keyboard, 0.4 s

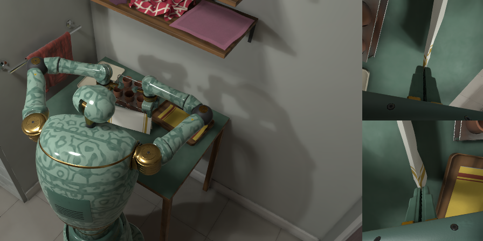R -55 1313 1186, 0 100 1, 27 -1 96, 2. L -282 1312 1250, 0 100 0, -27 0 -96, 2. Base. Camera 1455, 6 75 66, 100 -8 0

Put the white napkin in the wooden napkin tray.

R> x2 L> x2 B 4 -34 -12.6
